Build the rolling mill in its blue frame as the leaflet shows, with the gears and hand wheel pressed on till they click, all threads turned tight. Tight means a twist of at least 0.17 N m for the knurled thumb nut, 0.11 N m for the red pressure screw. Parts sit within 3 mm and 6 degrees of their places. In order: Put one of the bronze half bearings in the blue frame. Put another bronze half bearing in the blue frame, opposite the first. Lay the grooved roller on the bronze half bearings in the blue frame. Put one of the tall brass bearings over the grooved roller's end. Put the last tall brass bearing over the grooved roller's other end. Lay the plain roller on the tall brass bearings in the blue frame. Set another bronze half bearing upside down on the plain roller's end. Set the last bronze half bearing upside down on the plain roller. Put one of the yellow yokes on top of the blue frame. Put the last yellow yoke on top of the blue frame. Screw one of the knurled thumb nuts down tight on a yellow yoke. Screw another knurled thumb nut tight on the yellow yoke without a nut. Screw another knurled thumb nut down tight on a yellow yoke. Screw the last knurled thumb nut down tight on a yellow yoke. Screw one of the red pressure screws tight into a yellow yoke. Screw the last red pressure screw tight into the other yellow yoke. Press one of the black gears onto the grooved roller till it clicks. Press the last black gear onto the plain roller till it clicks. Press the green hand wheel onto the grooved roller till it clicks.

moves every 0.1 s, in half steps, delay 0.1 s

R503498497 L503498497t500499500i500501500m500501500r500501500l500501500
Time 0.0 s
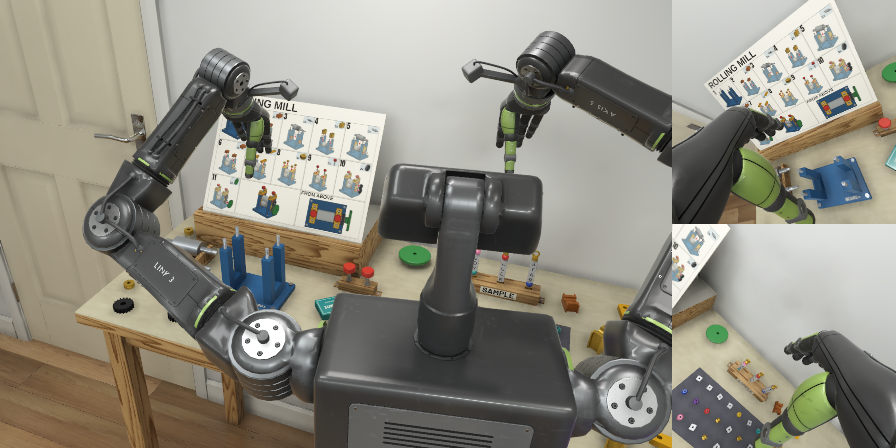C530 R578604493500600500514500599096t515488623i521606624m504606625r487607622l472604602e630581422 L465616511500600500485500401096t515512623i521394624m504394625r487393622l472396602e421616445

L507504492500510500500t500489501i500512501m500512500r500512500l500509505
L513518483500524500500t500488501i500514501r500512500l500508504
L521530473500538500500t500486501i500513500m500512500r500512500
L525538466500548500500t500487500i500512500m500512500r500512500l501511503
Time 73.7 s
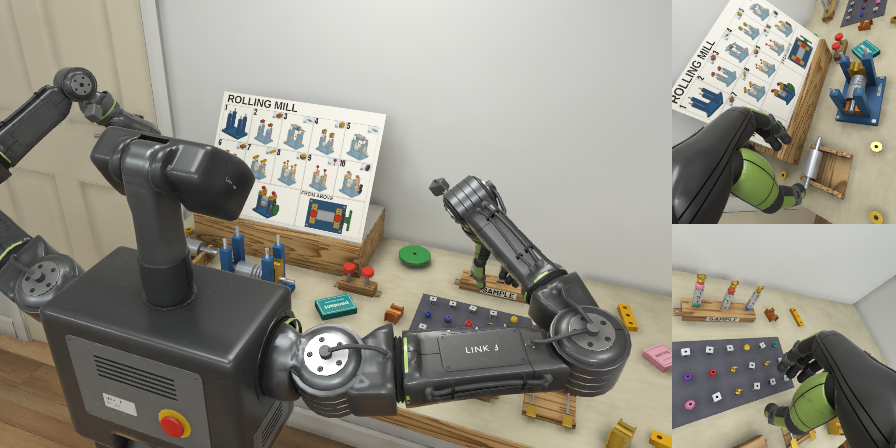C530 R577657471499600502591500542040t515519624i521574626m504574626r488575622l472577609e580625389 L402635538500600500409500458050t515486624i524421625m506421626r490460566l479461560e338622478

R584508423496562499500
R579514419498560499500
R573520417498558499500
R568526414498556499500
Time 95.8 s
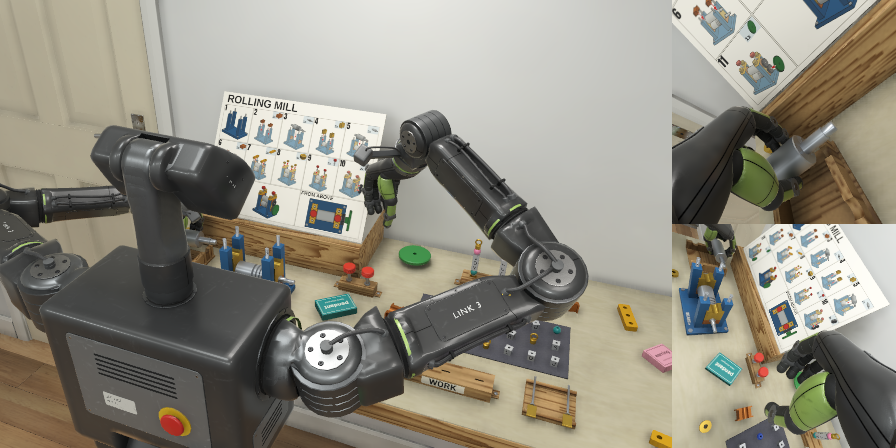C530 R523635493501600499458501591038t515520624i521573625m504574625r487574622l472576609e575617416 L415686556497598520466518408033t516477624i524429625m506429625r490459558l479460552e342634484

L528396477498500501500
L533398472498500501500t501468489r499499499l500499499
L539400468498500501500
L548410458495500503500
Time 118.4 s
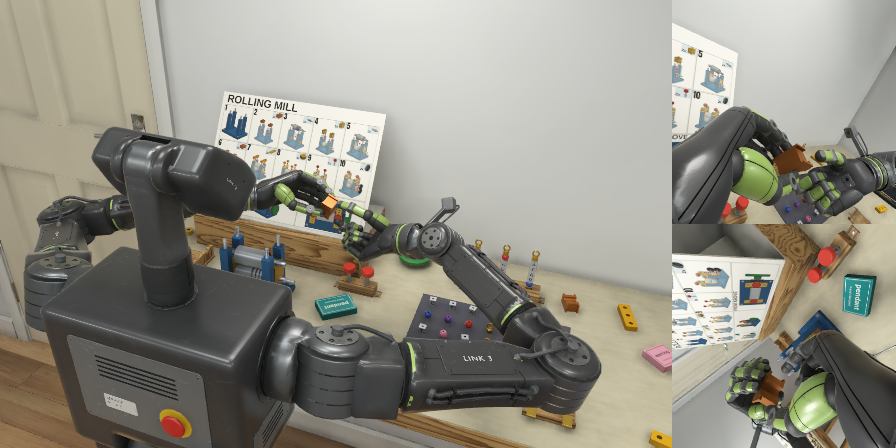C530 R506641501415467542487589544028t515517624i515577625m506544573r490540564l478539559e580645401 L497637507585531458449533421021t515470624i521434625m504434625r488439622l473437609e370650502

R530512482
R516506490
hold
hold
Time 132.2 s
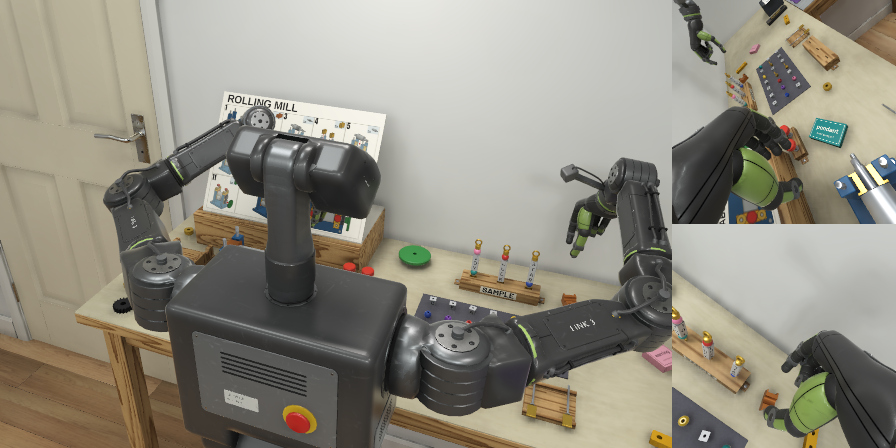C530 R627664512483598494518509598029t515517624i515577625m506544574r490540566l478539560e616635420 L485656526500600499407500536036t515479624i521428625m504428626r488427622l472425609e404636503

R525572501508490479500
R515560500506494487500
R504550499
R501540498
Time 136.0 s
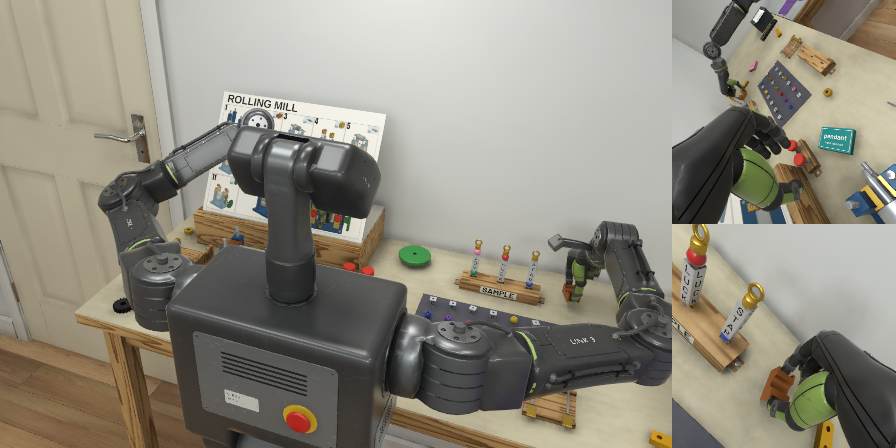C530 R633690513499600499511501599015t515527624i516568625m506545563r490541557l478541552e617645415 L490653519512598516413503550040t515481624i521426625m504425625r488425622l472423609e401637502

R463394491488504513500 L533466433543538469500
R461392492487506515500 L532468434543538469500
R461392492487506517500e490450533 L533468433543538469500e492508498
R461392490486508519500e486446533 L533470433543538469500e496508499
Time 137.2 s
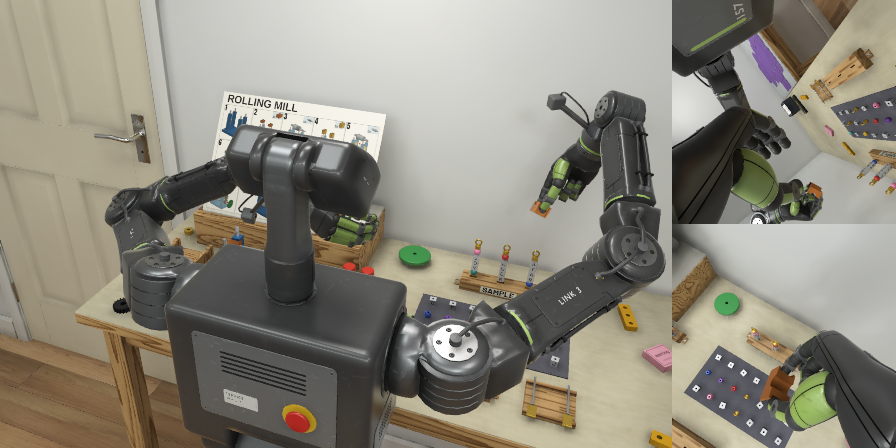C530 R599634503451580466517547587015t515527624i516568625m506545563r490543556l478542551e608620433 L515632479589526539470468590040t515481624i521426625m504425625r488425622l472423609e405644503

R397506469461518547500e507530498 L542500498511508493500
R397508469461518547500 L538504507505504497500
R393508466463518547500 L525502506
R393508466463518547500t503517495 L510500503
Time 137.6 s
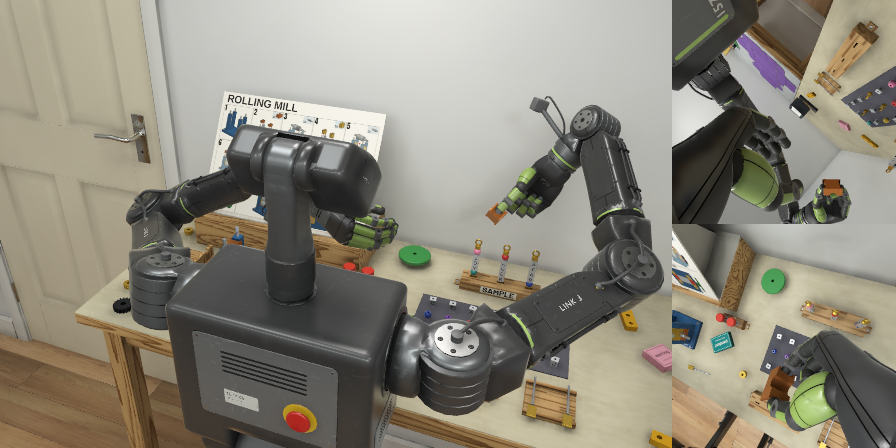C530 R577634496424548455506574567015t515527624i516568625m506545563r490543556l478542551e610627432 L524631478593516533475461589040t515481624i521426625m504425625r488425622l472423609e414646506

R397508467463518545500
R403508469466518542500
R416506473470514537500
R434506478476512530500e509526478
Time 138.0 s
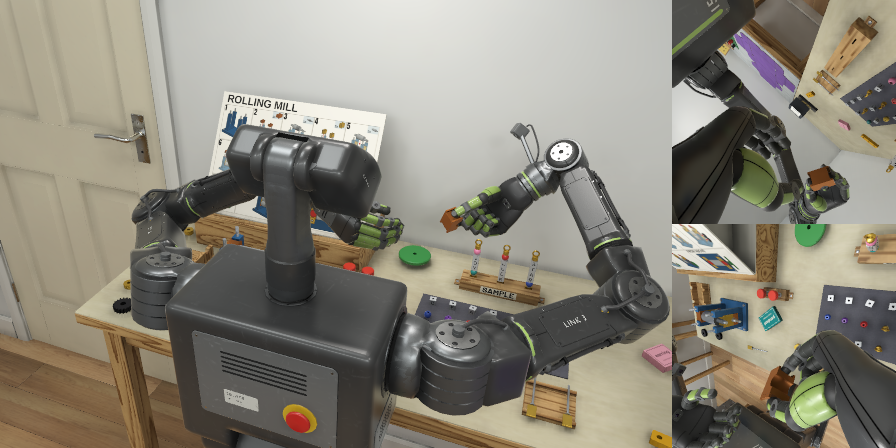C530 R555634489410509458488588546015t516527624i516568625m506545563r490543556l478542551e613638427 L526631479593517533475461589040t515481624i521426625m504425625r488425622l472423609e415647506

R447504482482510524500 Le498492499
R457504485486508519500
R468502488490506514500
hold
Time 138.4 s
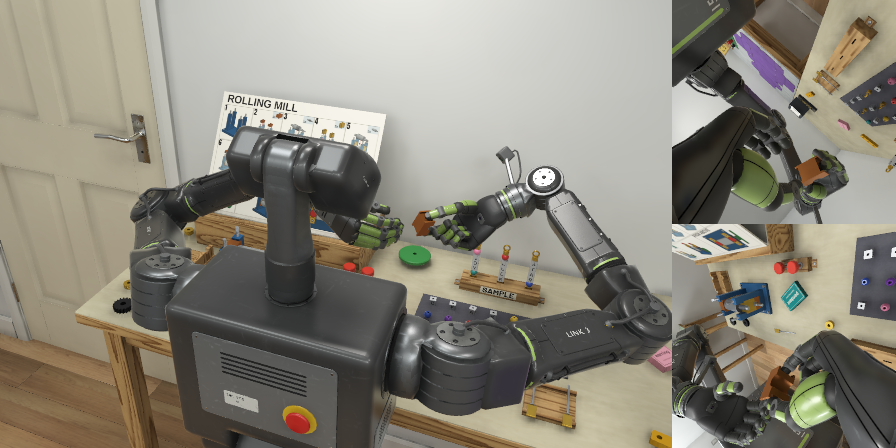C530 R543635485407486465474591533015t516527624i516568625m506545563r490543556l478542551e614642422 L526631479593517533475461589040t515481624i521426625m504425625r488425622l472423609e415646506

hold
R498498499
hold
L510502501
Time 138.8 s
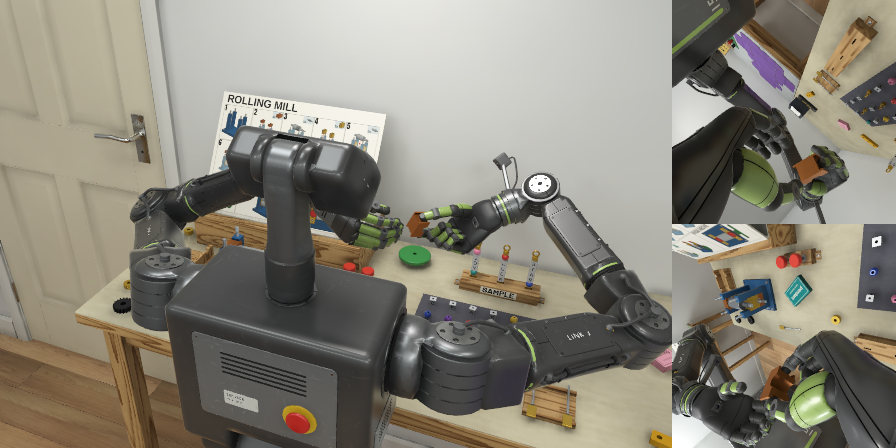C530 R542635484407483467472591532015t516527624i516568625m506545563r490543556l478542551e615643422 L526631479593517533475461589040t515481624i521426625m504425625r488425622l472423609e415646506

L533506508
L545508511502500501500
L543508511
L531506509
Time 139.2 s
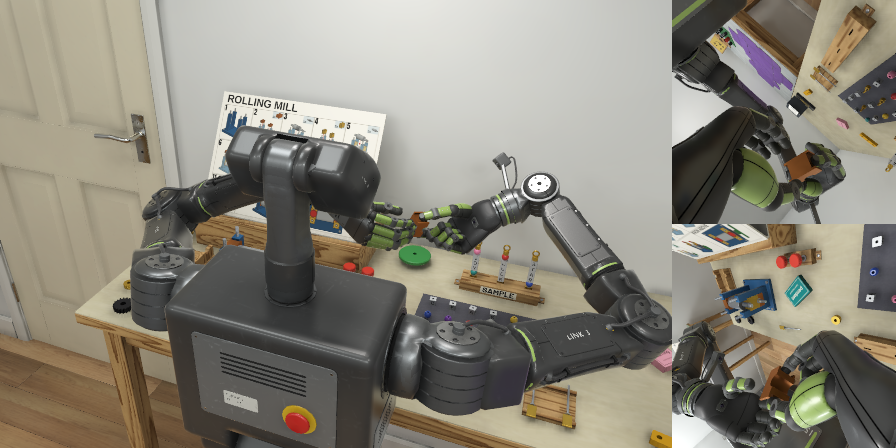C530 R542635484407483466472591532015t516527624i516568625m506545563r490543556l478542551e615643422 L533633481593517533476461589040t515481624i521426625m504425625r488425622l472423609e420646508

L521502506500500500500
L511500503
hold
L498498499
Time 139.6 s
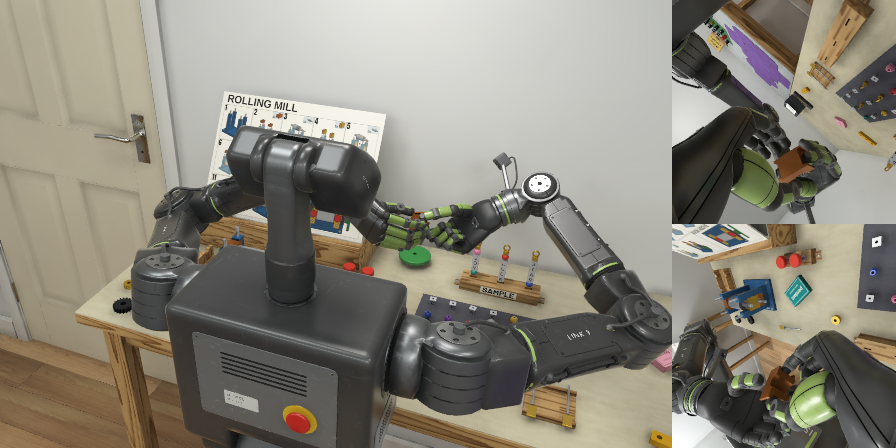C530 R542635484407483466472591532015t516527624i516568625m506545563r490543556l478542551e615643422 L538634482593517533476461589040t515481624i521426625m504425625r488425622l472423609e425647509

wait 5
L496496499
hold
hold
hold
Lt500489500i500511500m500512500r500512500l500511500
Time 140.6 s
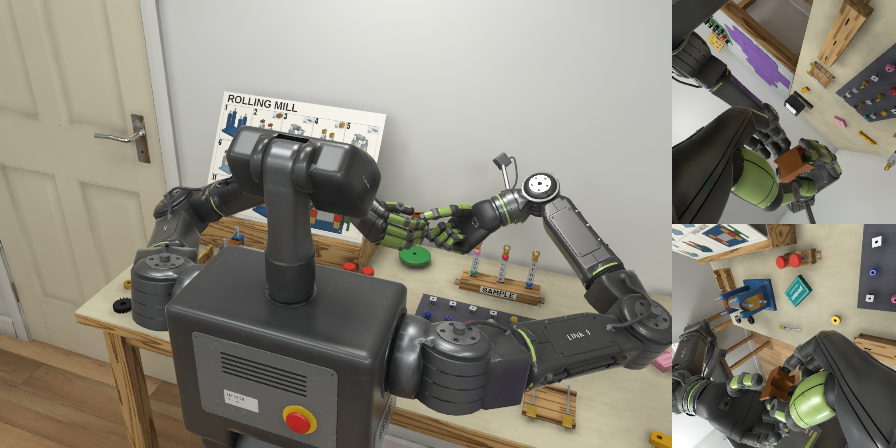C530 R542635484407483466472591532015t516527624i516568625m506545563r490543556l478542551e615643422 L537633482593517533476461589040t515481624i521426625m504425625r488425622l472423609e425647509

Lt501494500i500502500m500501500r500506500l500506500
Lt500496500i500502500m500503500l500502500
Lt500496500i500505500m500505500r500504500l500504500
Li500504500m500505500
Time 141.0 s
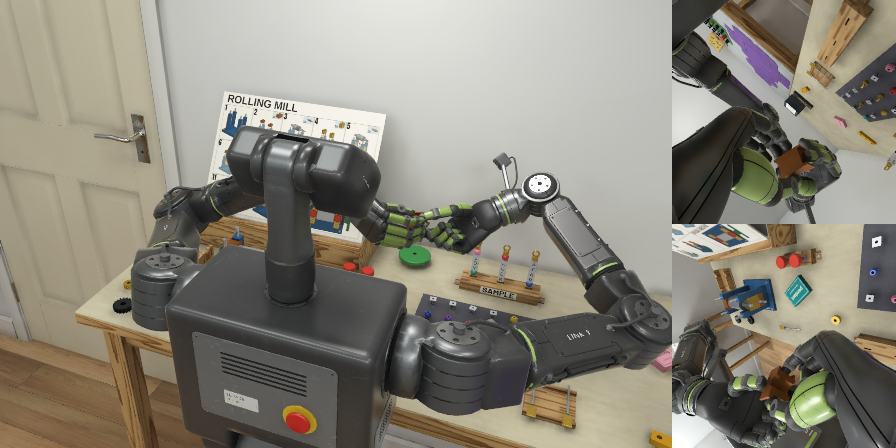C530 R542635484407483466472591532015t516527624i516568625m506545563r490543556l478542551e615643422 L537633482593517533476461589029t515474624i521430625m504430626r488432622l472429610e425647509

Lt500496500i500505500m500505500
Lt501493498i500502499m500501499r500504500l500504500
Lt501485495i500507498m500504498
Lt502477492i500511496m500506497
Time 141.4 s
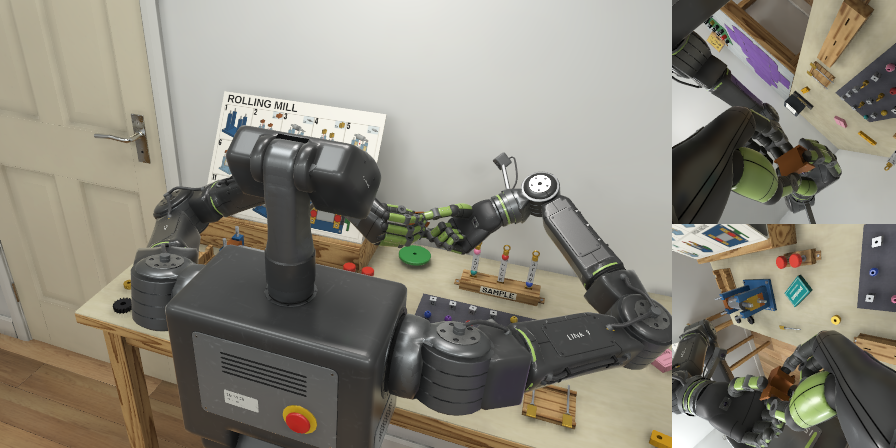C530 R542635484407483466472591532015t516527624i516568625m506545563r490543556l478542551e615643422 L537633482593517533476461589023t515472624i521434625m504434626r488438622l472436610e425647509

hold
Li499512496m500508497
hold
hold
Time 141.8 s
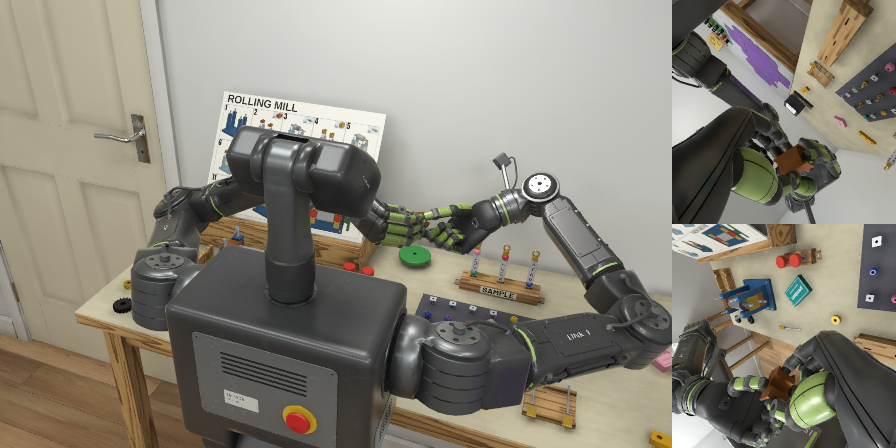C530 R542635484407483466472591532015t516527624i516568625m506545563r490543556l478542551e615643422 L537633482593517533476461589021t515470624i521434625m504434625r488439622l472437610e425647509

R500498500t501509498i500490498
Rt499500500i501500500
Rt500498500i501502500
Rt500496500i501504500
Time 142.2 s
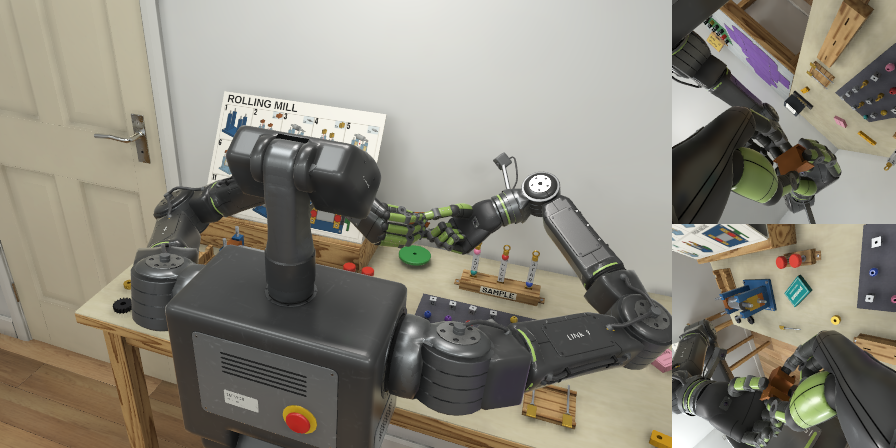C530 R542635484407483466472591532017t515526624i516570626m506545563r490543556l478542551e615643422 L538634482593517533476461589021t515470624i521434625m503434625r488439622l472437610e425647509

Rt501492500i500506500m500499503r500499502l500499501
Rt500492500i499506500m500499507r500497503l501497503
Rt500495500i499503500m500498507r500499505l500499504
R501500498m500500506r500499503l500500505
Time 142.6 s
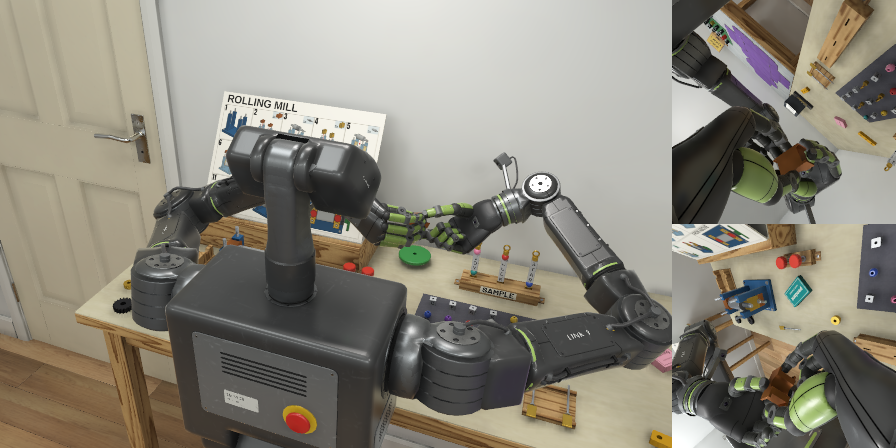C530 R542635484407483467472591532027t515518624i516576626m506543568r490541558l478540553e615643422 L537634482593517533476461589021t515470624i521434625m503434625r488439622l472437610e425647509

R510500503m500500505r500500502l501499505 L498498499
R521502506r500501504
R533504510r500500504l501499503
R540506512r500500502
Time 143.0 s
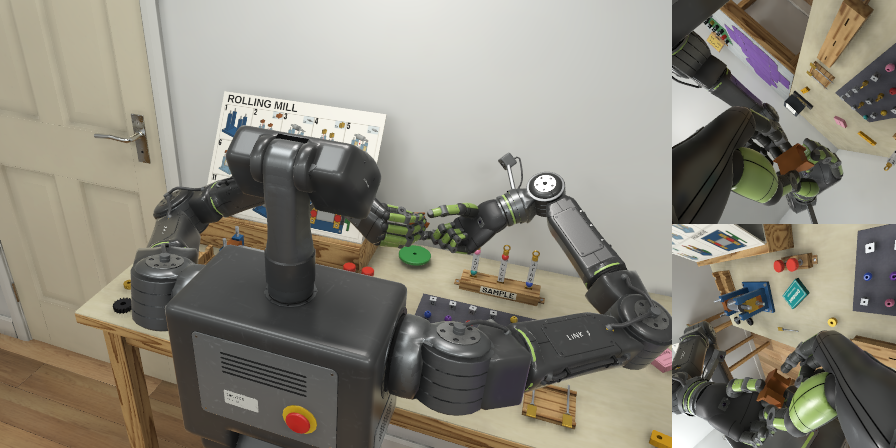C530 R545636486407483466472591532028t515517624i515577626m506543573r490541563l479539558e615643422 L537634482593517533476461589021t515470624i521434625m503434625r488439622l472437610e425647509

R540506514r500500502
R536506513m500500501r500499501 Lt500480494
R521502506
Rr500499501
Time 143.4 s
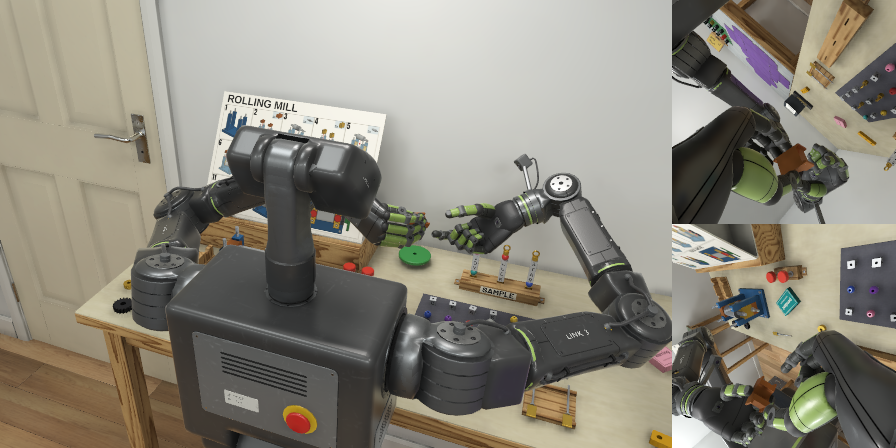C530 R554637489407483466472591532028t515517624i515577626m506543574r490541565l479539560e614644423 L538634483593517533476461589021t515470624i521434625m503434625r488439622l472437610e425647509

hold
hold
L477500508489492507500
R498498499 L457504516479482515500
L438506525469474520500
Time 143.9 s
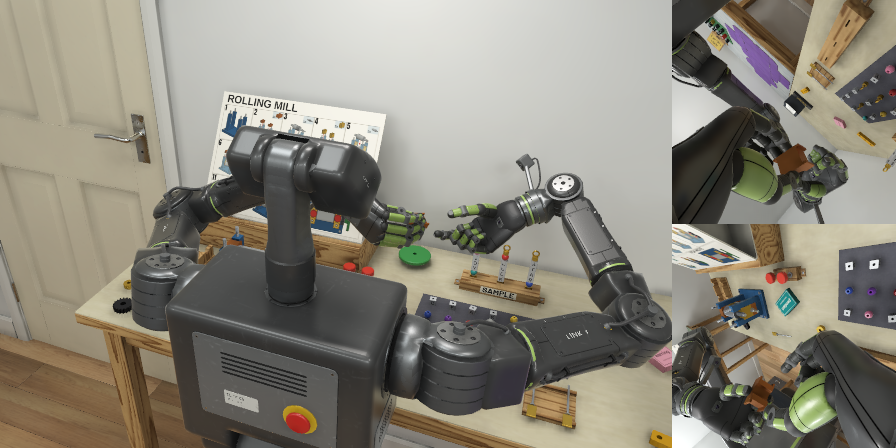C530 R554637489407483466472591532028t515517624i515577626m506543574r490540566l479539560e614644423 L536634483592520535475463589021t515470624i521434625m503434625r488439622l472437610e424646508

L428510531462468524500
L422510537458464529500
L420512539457462531500
R499498498 L417510540455462530500
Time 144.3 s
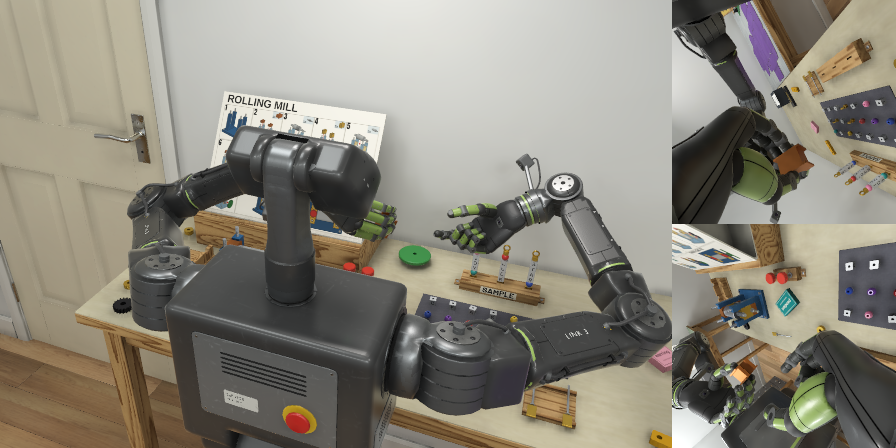C530 R554637489407483466472591532028t515517624i515577626m506543574r490540566l479539560e614644423 L521638490577546545459481589021t515470624i521434625m503434625r488439622l472437610e412643506

L419512540455462530500e444474477
L419514540455462530500
L418514542455462530500
L420514543455462530500
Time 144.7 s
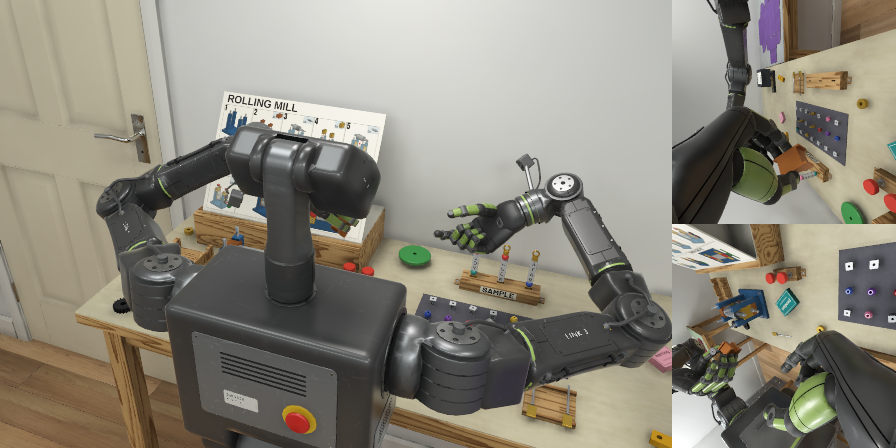C530 R554637489407483466472591532028t515517624i515577626m506543574r490540566l479539560e614644423 L503642499550575543437498578021t515470624i521434625m503434625r488439622l472437610e400638501

L420514545455462530500
L420514545455462532500
L422516544457462531500
L430516539462466528500
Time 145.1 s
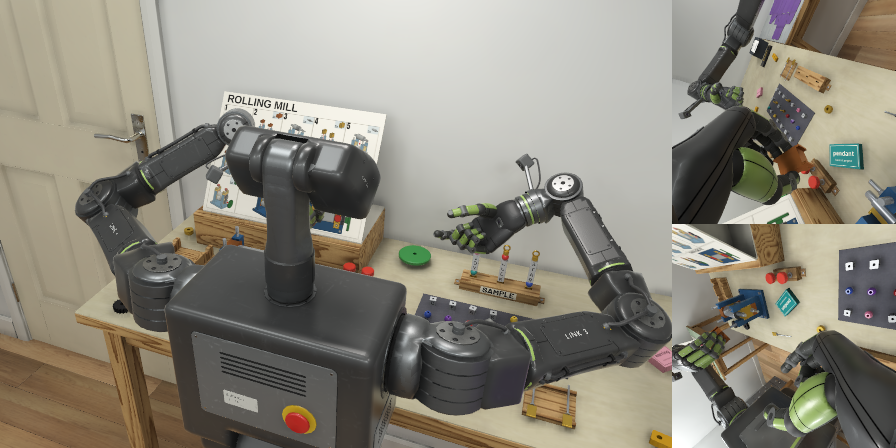C530 R554637489407483466472591532028t515517624i515577626m506543574r490540566l479539560e614644423 L484646508521595523418505557021t515470624i521434625m503434625r488439622l472437610e393637497

L438520534465472525500e486494492
L460528523478480516500
L480534511489490509500
L493536502
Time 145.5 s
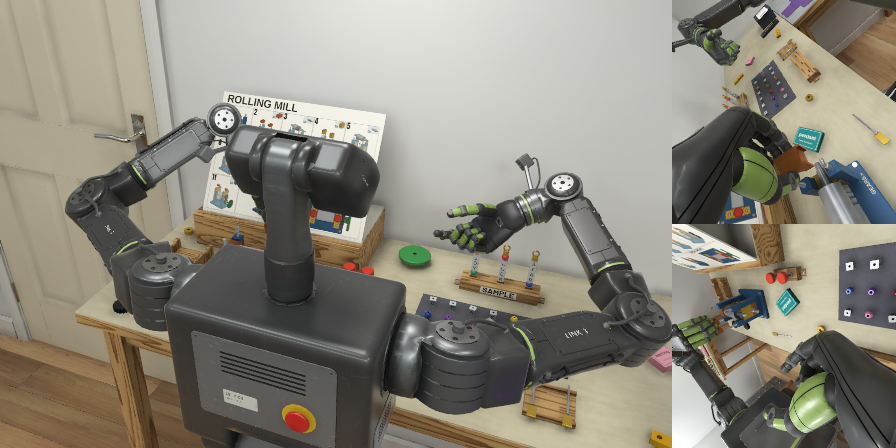C530 R554637489407483466472591532028t515517624i515577626m506543574r490540566l479539560e614644423 L471651515502600501407501537021t514470624i521434625m503434625r488439622l472437610e390636494

L498528499
L499514498
hold
hold
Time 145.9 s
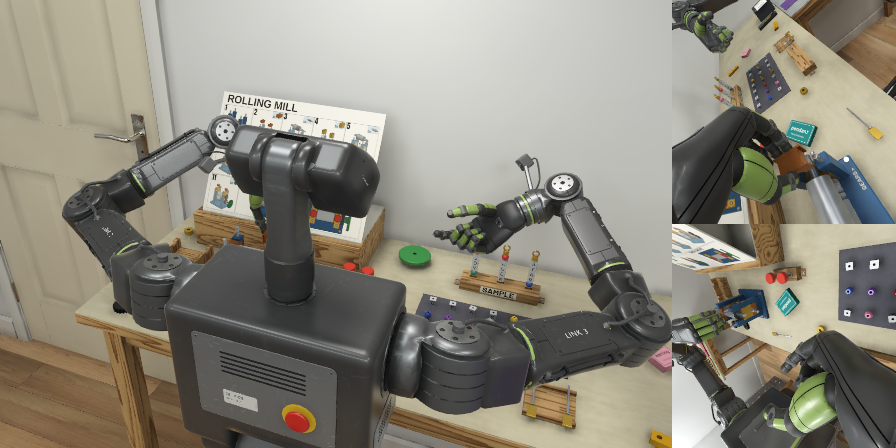C530 R554637489407483466472591532028t515517624i515577626m506543574r490540566l479539560e614644423 L470658515500600499407501536021t514470624i521434625m503434625r488439622l472437610e388638493

hold
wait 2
L503496497
hold
hold
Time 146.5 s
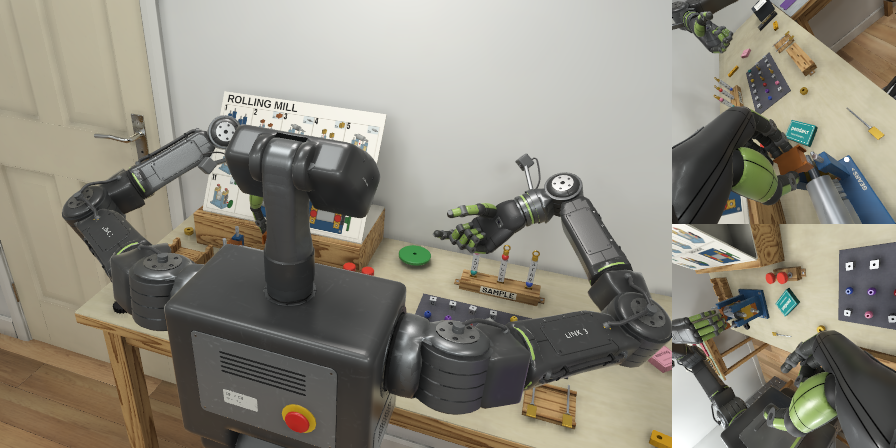C530 R554637489407483466472591532028t515517624i515577626m506543574r490540566l479539560e614644423 L470658515500600499407501536021t514470624i521434625m503434625r488439622l472437610e389638493

hold
L501500498498498499500
L500504500495498496500
L498508501495500496500
L498508499496500499500
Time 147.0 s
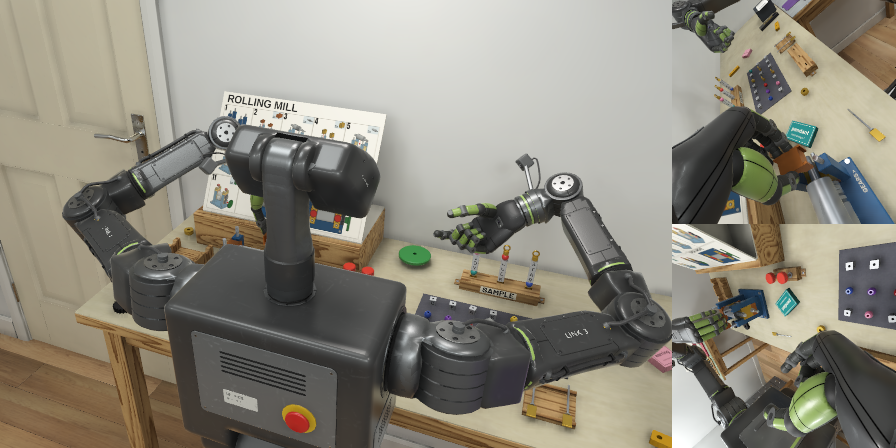C530 R554637489407483466472591532028t515517624i515577626m506543574r490540566l479539560e614644423 L471658515501600498407502535021t514470624i521434625m503434625r488439622l472437610e388639493

L499508498
L501506498
L501506498
L501508498
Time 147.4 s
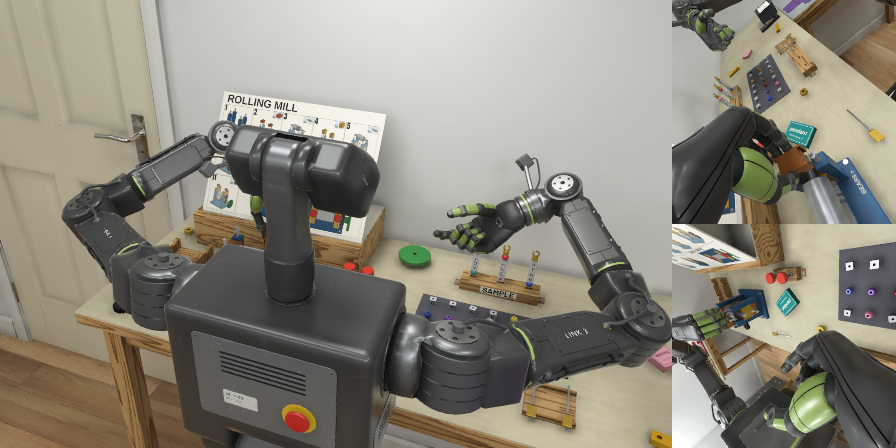C530 R554637489407483466472591532028t515517624i515577626m506543574r490540566l479539560e614644423 L470660515502600496407503535021t514470624i521434625m503434625r488439622l472437610e388640493

L499508498
L499508498
L499508498
L499508498
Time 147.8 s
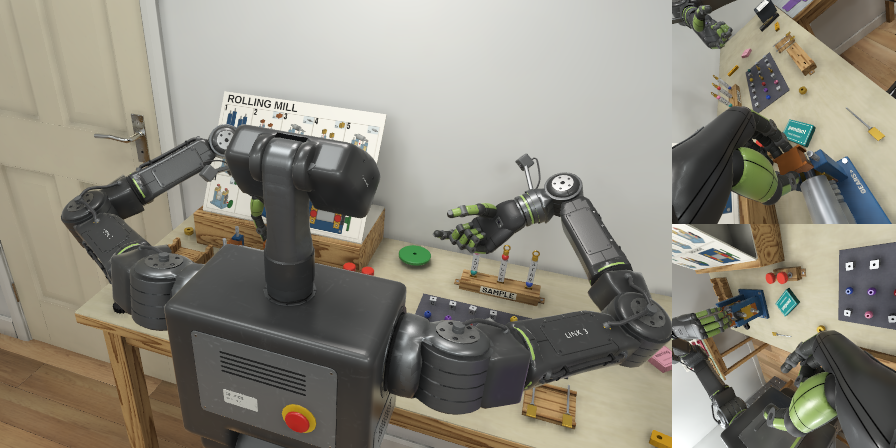C530 R554637489407483466472591532028t515517624i515577626m506543574r490540566l479539560e614644423 L470663515502600496407503535021t514470624i521434625m503434625r488439622l472437610e388641493

L499506498
L501506498501500498500
L501508498499500496500
L501508498
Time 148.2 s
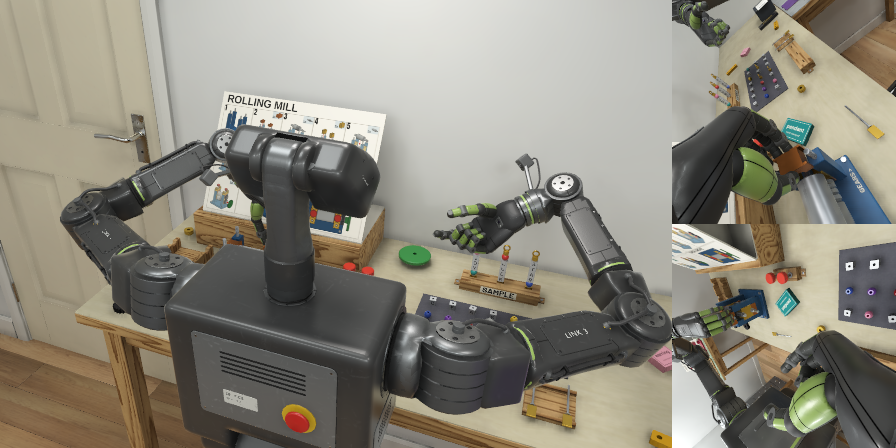C530 R554637489407483466472591532028t515517624i515577626m506543574r490540566l479539560e614644423 L470665515502600496407504535021t514470624i521434625m503434625r488439622l472437610e387641492

L501508498499500498500
L503508497
L501508496
L501508496
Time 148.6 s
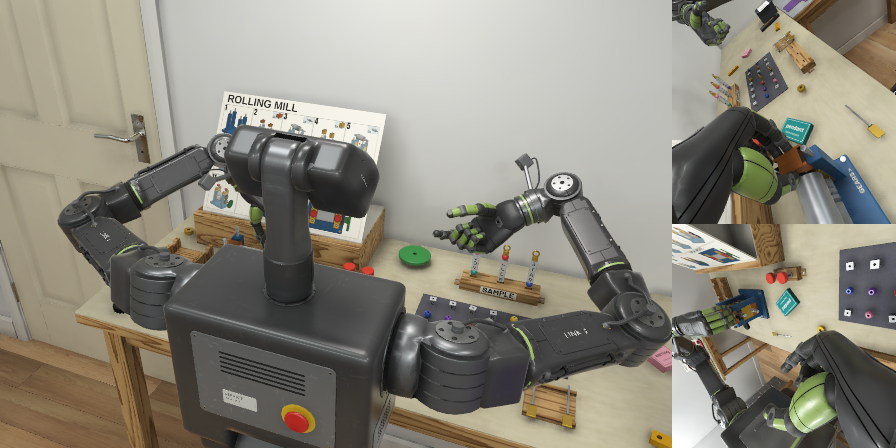C530 R554637489407483466472591532028t515517624i515577626m506543574r490540566l479539560e614644423 L470667515504600495407506535021t514471624i521434625m503434625r488439622l472437610e386642491

L503506497t503479493i500512497m501508497
hold
hold
Lt502484495i500509498m500506498
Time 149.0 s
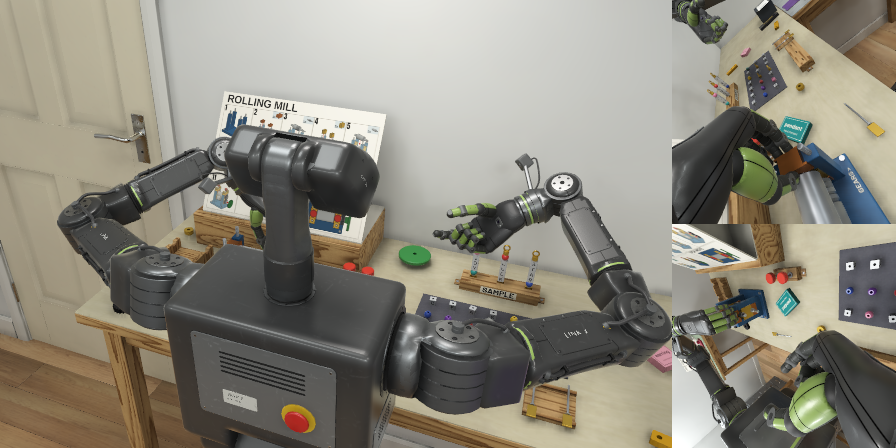C530 R554637489407483466472591532028t515517624i515577626m506543574r490540566l479539560e614644423 L470669515504600495407506535021t514471624i521434625m504434625r488439622l472437610e386643491

L501496498t500495498i500503499m500502499
Lt500501500i500499500m500499500r500499500l500499500
Lt500503500i500497500m500497500r500496500l500496500
L501496498t500504500i500495500m500495500r500494500l500494500
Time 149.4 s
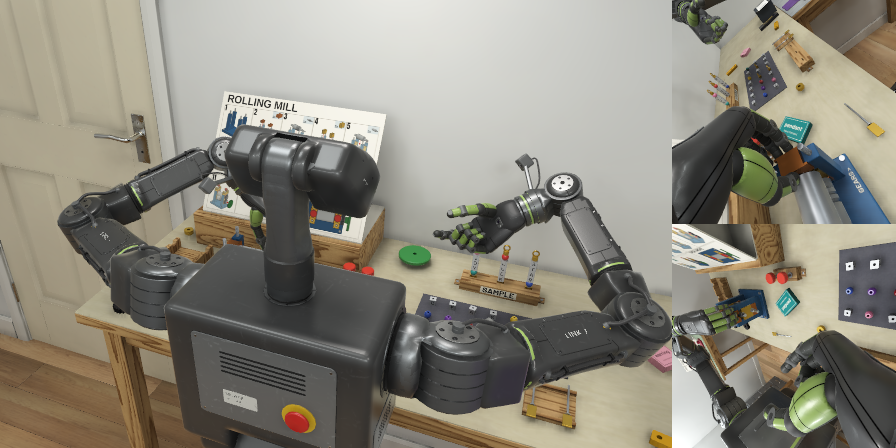C530 R554637489407483466472591532028t515517624i515577626m506543574r490540566l479539560e614644423 L470669515504600495407506535024t514472624i521434625m504433625r488439622l472437610e386643491

Lt500507500i500494500m500495500r500489500l500490500
Lt501505500i500497500l500491500
L501496498l501495499
L501486498
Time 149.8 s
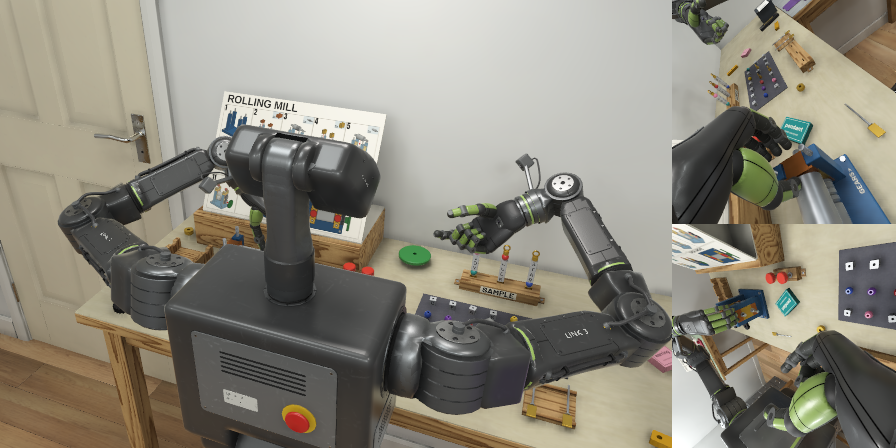C530 R554637489407483466472591532028t515517624i515577626m506543574r490540566l479539560e614644423 L471668515504600495407506535036t514478624i521428625m504428625r488428622l472427610e386643491

L499474498
L499464498
L501458498
L501454498
